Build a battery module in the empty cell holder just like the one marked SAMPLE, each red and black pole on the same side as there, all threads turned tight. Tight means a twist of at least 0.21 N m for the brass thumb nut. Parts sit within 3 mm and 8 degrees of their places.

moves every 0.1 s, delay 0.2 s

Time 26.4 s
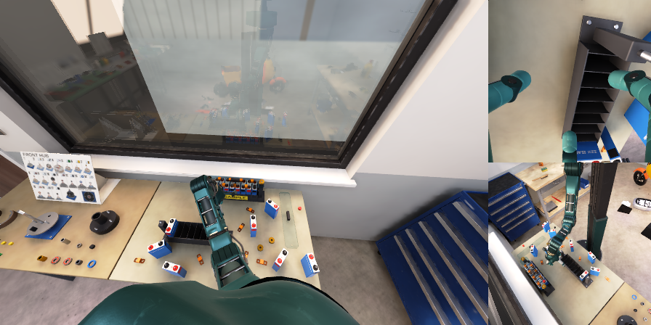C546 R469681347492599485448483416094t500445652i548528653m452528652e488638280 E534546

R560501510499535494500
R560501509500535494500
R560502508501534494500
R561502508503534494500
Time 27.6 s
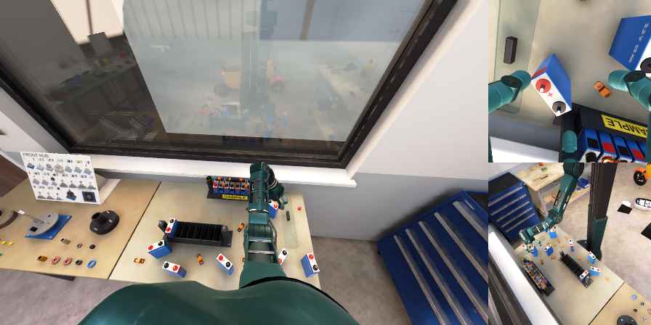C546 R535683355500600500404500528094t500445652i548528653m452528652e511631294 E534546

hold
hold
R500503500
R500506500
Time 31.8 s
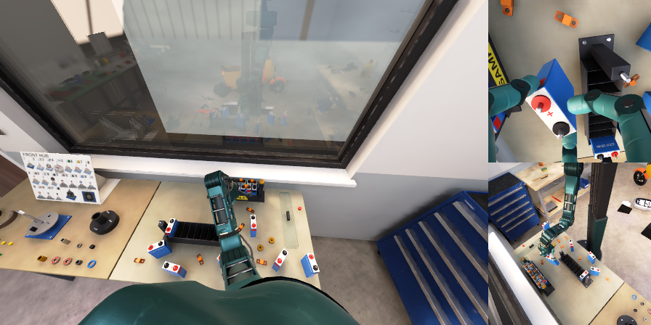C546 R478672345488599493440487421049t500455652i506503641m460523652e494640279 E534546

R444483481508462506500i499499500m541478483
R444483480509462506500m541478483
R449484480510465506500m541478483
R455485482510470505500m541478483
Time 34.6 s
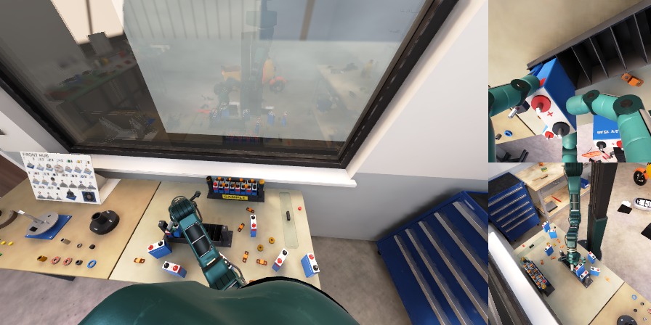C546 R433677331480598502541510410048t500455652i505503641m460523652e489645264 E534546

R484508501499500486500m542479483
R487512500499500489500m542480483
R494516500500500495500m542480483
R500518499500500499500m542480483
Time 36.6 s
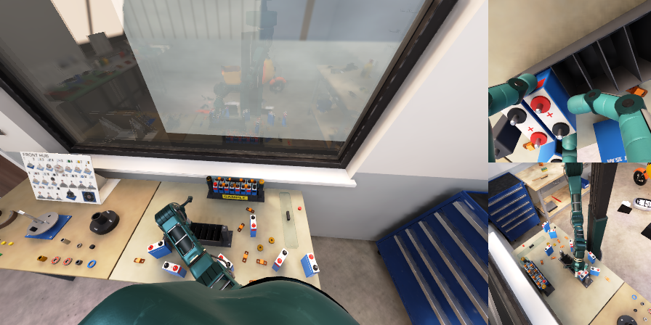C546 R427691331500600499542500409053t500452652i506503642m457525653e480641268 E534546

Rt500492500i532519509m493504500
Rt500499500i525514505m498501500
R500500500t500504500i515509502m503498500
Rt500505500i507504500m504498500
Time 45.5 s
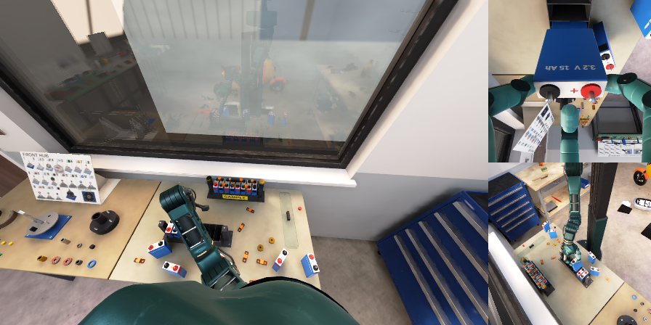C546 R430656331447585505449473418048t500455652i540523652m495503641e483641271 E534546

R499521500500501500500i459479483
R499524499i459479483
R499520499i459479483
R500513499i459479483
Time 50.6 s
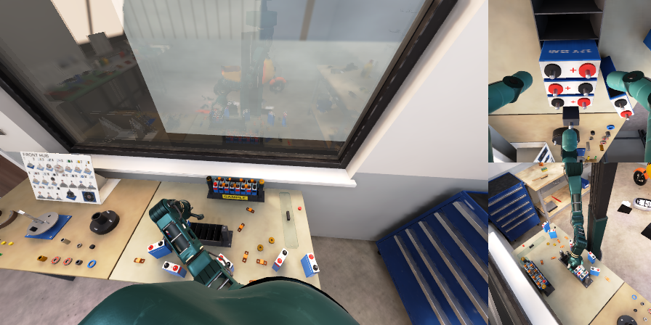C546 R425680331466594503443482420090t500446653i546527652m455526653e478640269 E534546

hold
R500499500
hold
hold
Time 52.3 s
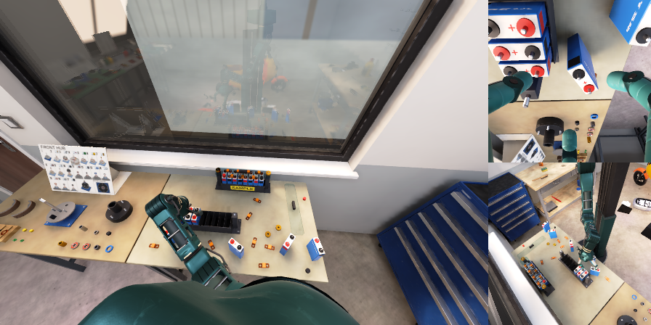C546 R425674332466594503443482420090t500446653i546527652m455526653e477639271 E534546

B454500500
B465500500
B478500500
hold
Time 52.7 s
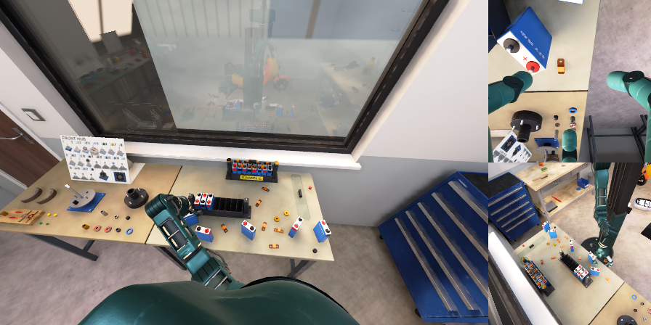C546 R425674332466594503443483420090t500446653i546527652m455526653e478639271 E534546

hold
R503501504499501501500 B500500500
R504501503499505503500
R506500501498511506500t500498500i502501500m497501500
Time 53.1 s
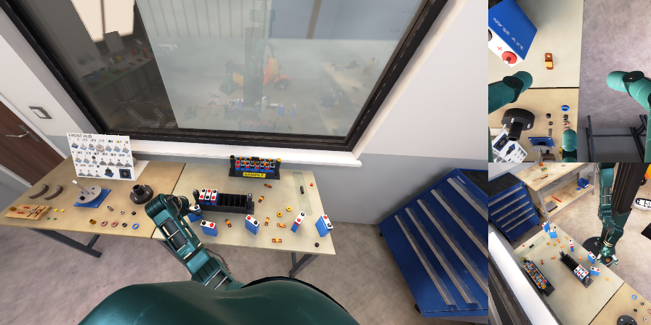C546 R425674332466594504443483420090t500447653i546527652m455526653e477639271 E534546

R511500504495520510500
R519500509493529515500
R526501514492537519500
R530501516490542521500
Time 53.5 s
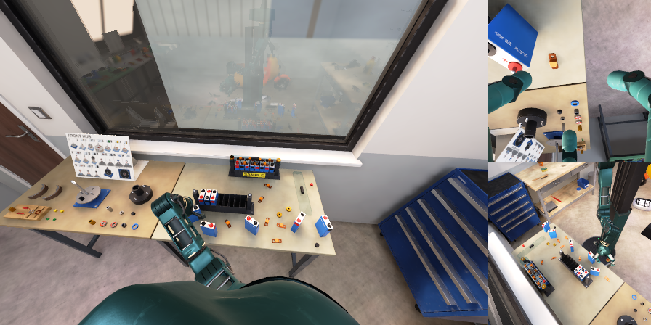C546 R428674333458591506432473432092t500445653i547527652m453527653e480640271 E534546

R531500515490544521500
R531499514490545521500
R531499513489545521500
R532499513489545520500
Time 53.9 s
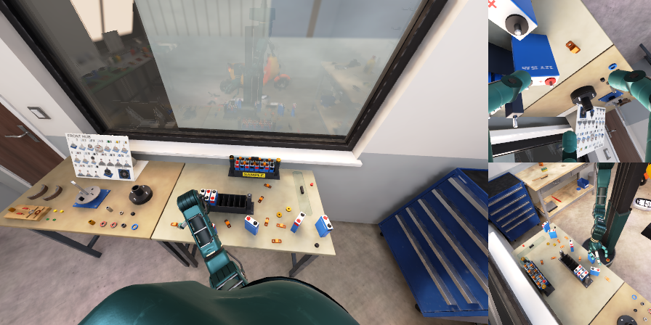C546 R439674339442577527419443486094t500445653i548528652m452528653e489644268 E534546

R534499513488545519500
R535500512488545519500
R536502510487546519500
R536503508485546518500
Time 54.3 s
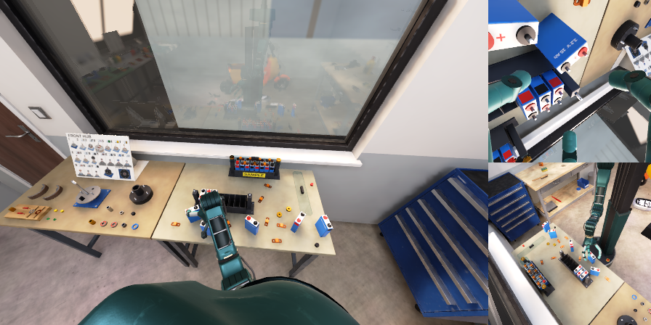C546 R454673346448566555451425544094t500445653i548528652m452528653e497646265 E534546

R537504507484545517500
R539505506483545517500
R540507504481544515500
R541507502480544514500
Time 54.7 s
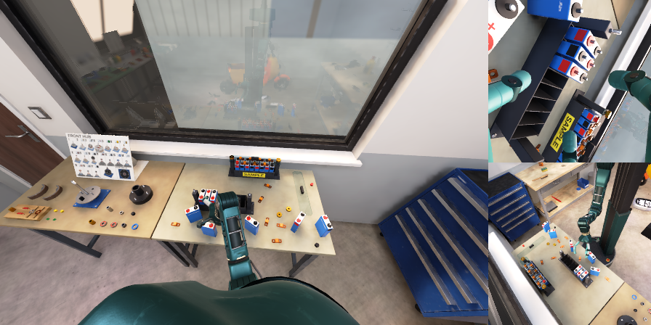C546 R471674350474568569516433572094t500445653i548528652m452528653e501647263 E534546

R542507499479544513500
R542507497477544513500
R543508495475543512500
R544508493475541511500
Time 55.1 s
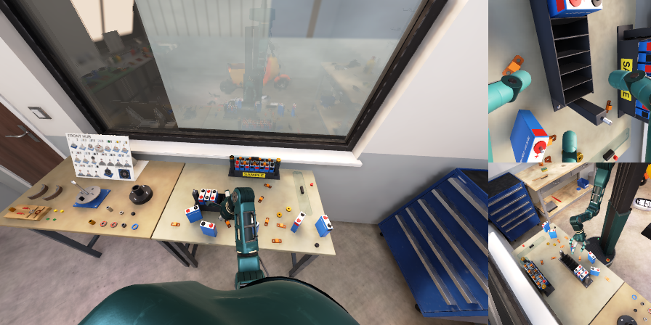C546 R489678350500584554574464557094t500445653i548528652m452528653e505646267 E534546

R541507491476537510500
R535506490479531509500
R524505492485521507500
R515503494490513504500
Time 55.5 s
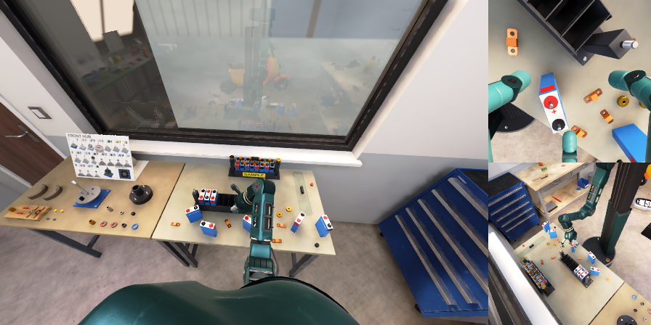C546 R508682345505598517599493508094t500445653i548528652m452528653e512643275 E534546

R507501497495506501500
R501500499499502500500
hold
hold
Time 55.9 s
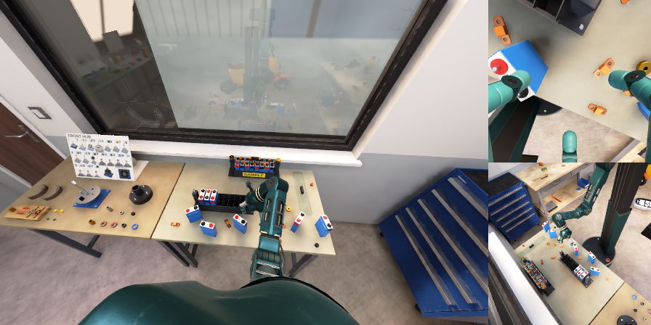C546 R515683342500600499599500486094t500445653i548528652m452528653e516641278 E534546

R493499502498499502500
R485498503496499503500
R476497504494499504500
R471496504493499506500
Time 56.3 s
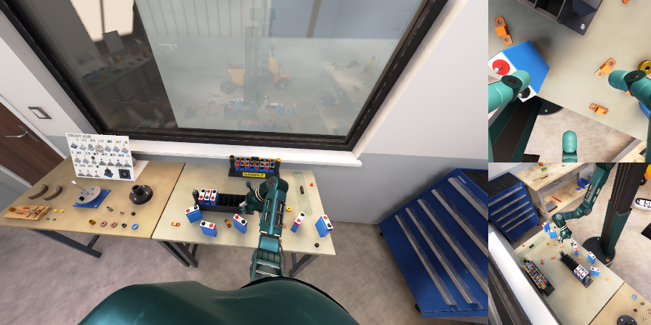C546 R514683342498600498599501486094t500445653i548528652m452528653e516641279 E534546

R474496503493499505500
R481497501495500504500
R490498500497500502500
hold
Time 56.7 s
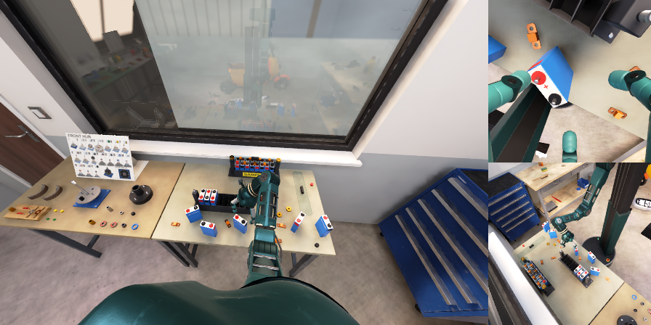C546 R503682344492599488599507487094t500445653i548528652m452528653e514638284 E534546

hold
hold
R500504500
R500509500
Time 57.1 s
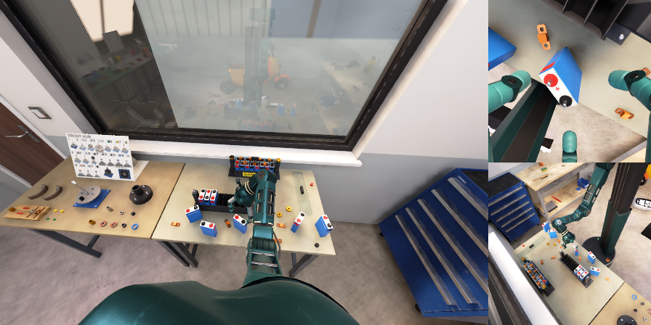C546 R500681344490598486599508487094t500445653i548528652m452528653e514637285 E534546

R500515499500500501500
R500520499
R500521499
R500519500
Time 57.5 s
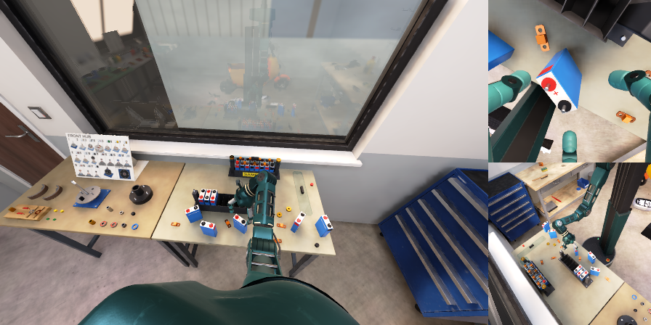C546 R500685344489598486599509487094t500445653i548528652m452528653e514637285 E534546

R500514500501499500500
R500508500
hold
R500501500
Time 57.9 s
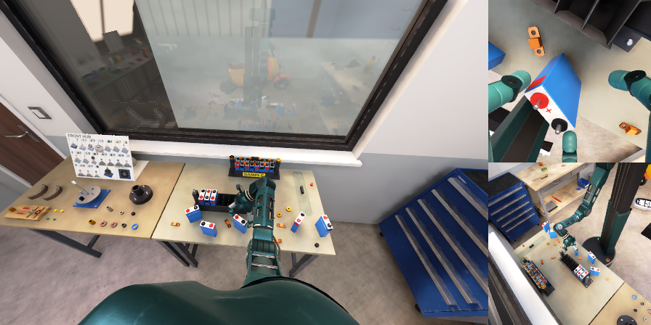C546 R500693343489598486599509488094t500445653i548528652m452528653e514638284 E534546

Rt500503500i497499500m502499500
Rt500508500i493496500m507496500
Rt500512500i489494500m510494500
Rt500512500i490494500m510494500
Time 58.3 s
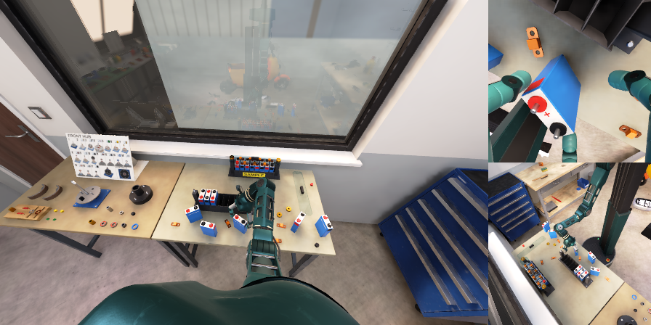C546 R500694343489598486599509488092t500446653i547527652m453527653e514638284 E534546

Rt500499500i490494500m510494500
Rt500505499i495497499m506496499
Rt500517496i483490495m520488495
Rt500530492i473484488m531482488
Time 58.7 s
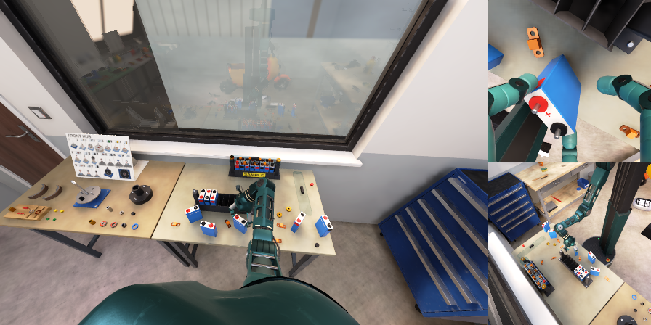C546 R500694343489598486599509488074t500451653i535520652m459524653e514638284 E534546

Rt500533490i472484486m536479485
Ri483490491
Rt500531491i495497499
Rt500530491i502501504
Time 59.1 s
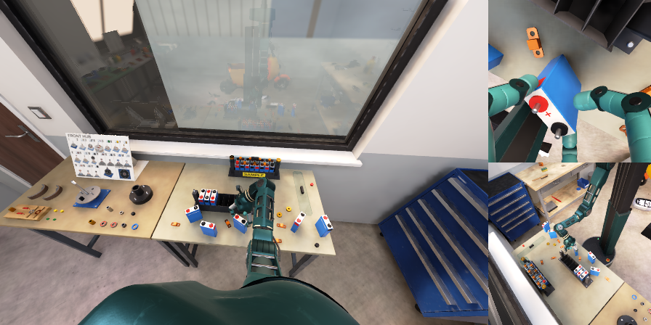C546 R500694343489598486599509488051t500454652i509505641m460523652e514638284 E534546

hold
R501499500i501501501
R501496500
R500490500500501500500
R498481502499503500500
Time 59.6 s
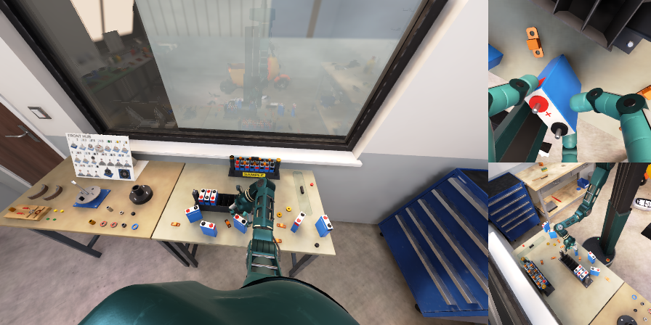C546 R500694343489598486599509488051t500454652i508505643m460523652e514638284 E534546

R495474505499507501500
R490467510498513501500
R485463515497519502500
R481464521497525503500
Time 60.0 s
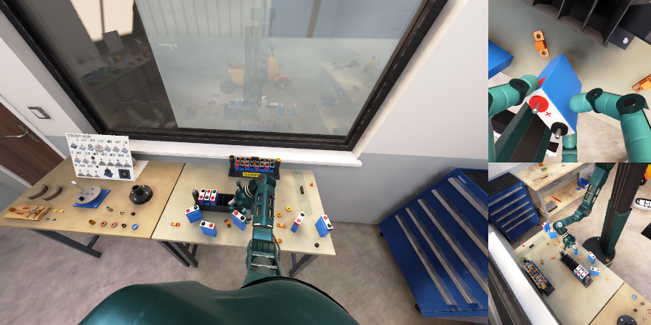C546 R499685345488598486597509480051t500454652i508505643m460523652e513638284 E534546

R478469525497530505500
R477472529497534506500
R477474531498535507500
R478477531499532507500
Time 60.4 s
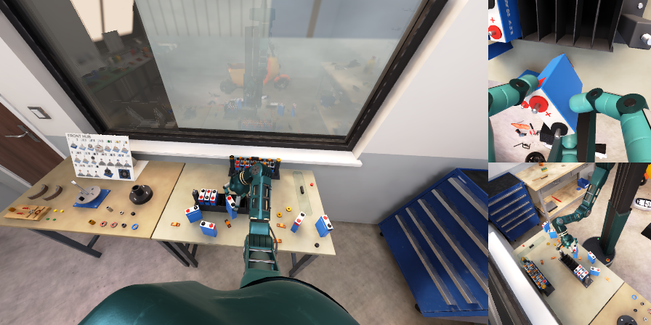C546 R490671355477597489581512442051t500454652i508505643m460523652e512636287 E534546

R481481529500528508500
R486486522500521506500
R491491513500513504500
R496495506501506503500
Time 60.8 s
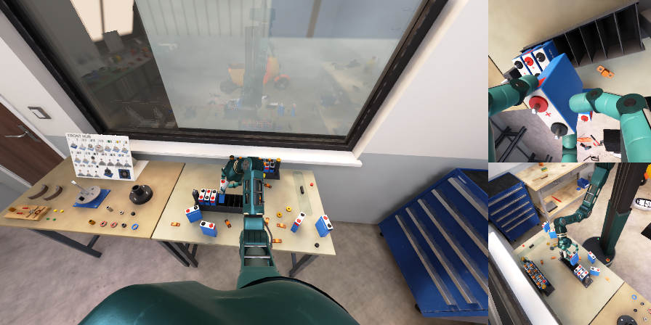C546 R481662369465594501545518413051t500454652i508505643m460523652e508634290 E534546

hold
hold
Rm535478485
hold
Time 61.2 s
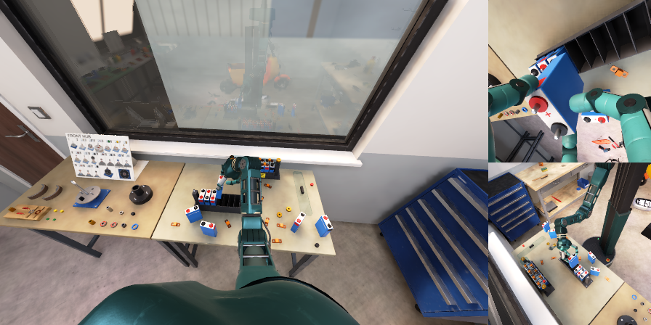C546 R479661372462592504537519409051t500454652i508505643m460523652e507633291 E534546

Rm535478485
R500499499m535478485
Rm535478485
Rm535478485
R500498499m535478485
Rm535478485
Rm535478485
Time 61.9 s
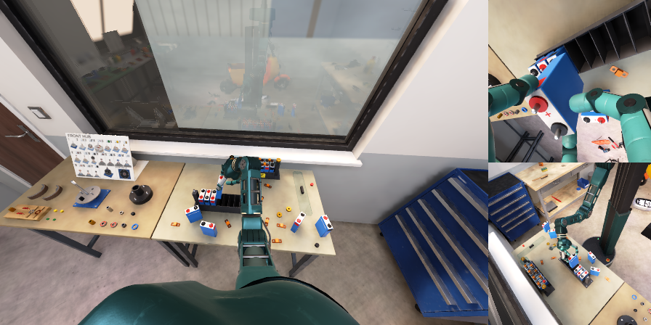C546 R479661371462592504537519409051t500454652i508505643m460523652e507633291 E534546

R500501499m535478485
R499505500m535478485
R498511500500500501500m535478485
R498517500m535478485
R498522499m535478485
